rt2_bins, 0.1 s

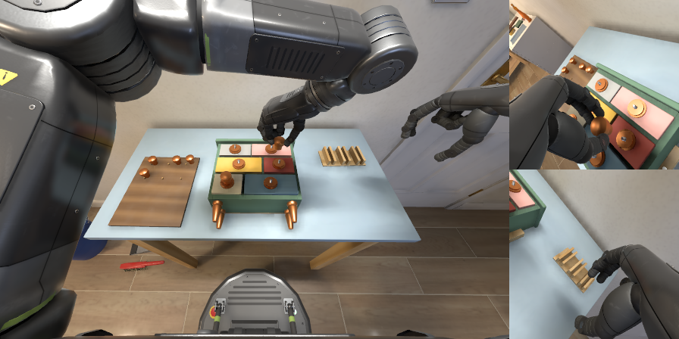R 381 -346 229, 0 0 -100, 94 33 0, 55, tips 15 12 125, 24 81 125, 6 82 125, -10 40 66, -22 39 59. L 431 -61 193, -1 1 -100, -41 -91 -1, 20, tips 16 -28 124, 24 -63 125, 6 -62 125, -10 -43 56, -22 -42 51. Base. Head 0 46. Camera 132 -5 469, 60 0 -80, 0 -100 0

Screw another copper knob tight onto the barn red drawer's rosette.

0 128 128 128 128 128 128 110 128 128 128 128 128 128 128 128 128 128 128 128 128 128 128 128 127 124 128 128 131 242 128 128 128 128 128 128 128 128 128 128 128 128 128 128 128 128 128 128 128 128
